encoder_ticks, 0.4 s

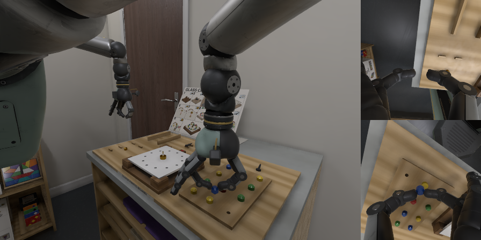R joints 118 57 -121 133 -74 6 38, 392 -263 64, 0 1 -100, -58 82 0, 11, tips 0 -16 128, 23 88 140, 0 13 131, -23 88 140. L joints 133 51 -135 113 -71 20 -122, 485 322 127, 0 0 -100, 7 -100 0, 18, tips 0 19 129, 23 -103 129, 0 -17 130, -23 -102 129. Torso joints 706. Base. Camera 93 -452 303, 69 69 -22, 71 -71 0
3387,2692,675,3567,1204,2113,2485,11,0,-16,128,23,88,140,0,13,131,-23,88,140,3563,2627,512,3330,1235,2279,665,18,0,19,129,23,-103,129,0,-17,130,-23,-102,129,706,0,0,2048

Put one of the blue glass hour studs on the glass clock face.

3362,2485,763,3583,1242,2156,2558,0,0,-14,127,23,83,143,0,9,129,-23,82,143,3563,2628,512,3331,1235,2278,665,18,0,19,129,23,-103,129,0,-16,130,-23,-103,129,706,0,0,2048
